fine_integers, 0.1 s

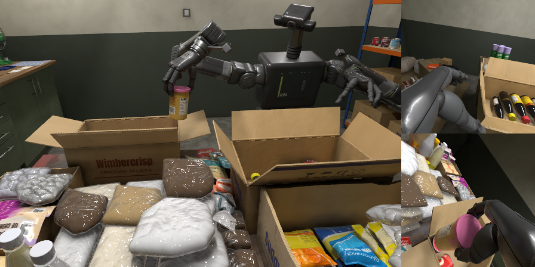R 454 -555 335, -1 -23 -97, 56 -81 19, 60, tips 15 8 124, 24 83 125, 7 83 125, -10 42 56, -22 42 51. L 485 61 280, 51 -59 -63, -85 -45 -27, 96, tips 15 12 123, 21 -106 124, 4 -106 125, -13 -107 122, -28 -104 102. Camera 1316 -564 577, -90 8 -42, 10 99 -2
45371,-55542,33512,27895,8496,-1141,5995,1514,783,12425,2439,8287,12519,662,8269,12525,-1035,4219,5598,-2193,4175,5100,48482,6120,27969,21822,-15110,12263,9600,1506,1195,12310,2111,-10563,12425,396,-10616,12531,-1257,-10688,12155,-2814,-10438,10222

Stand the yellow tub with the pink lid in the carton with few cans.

44298,-61065,32576,28145,7914,-1613,4509,1606,2876,12237,2305,7083,12420,644,7143,12323,-1057,4240,5579,-2123,4092,5178,48448,6164,27976,21818,-15098,12285,9600,1506,1195,12310,2111,-10563,12425,396,-10616,12531,-1257,-10688,12155,-2814,-10438,10222
